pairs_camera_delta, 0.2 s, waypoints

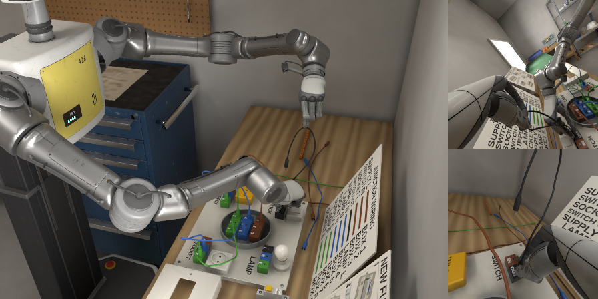R 181 168 1375, -7 59 81, 89 -33 32, 3, tips 16 35 135, 17 61 137, 7 47 74, -11 45 66. L 235 -65 1290, -1 97 24, 14 -24 96, 0, tips 19 -46 123, 19 -58 124, 7 -49 67, -11 -47 60. Base. Camera 966, -3 -83 -56

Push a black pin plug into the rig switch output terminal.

R: position x=+5 y=-22 z=-36 grip=+3 thumb thumb_x=-1 thumb_y=-2 thumb_z=+0 index index_x=+0 index_y=+4 index_z=+0 middle middle_x=+0 middle_y=+0 middle_z=+0 ring ring_x=+0 ring_y=+0 ring_z=+0 | L: position x=-3 y=+3 z=-4 rotation rx=+0.2 ry=-0.1 rz=+0.0 grip=+1 thumb thumb_x=+2 thumb_y=-16 thumb_z=-8 index index_x=+3 index_y=+15 index_z=-9 middle middle_x=+0 middle_y=+0 middle_z=+0 ring ring_x=+0 ring_y=+1 ring_z=+0 | base forward=+0 left=+0 turn_left=+0.0
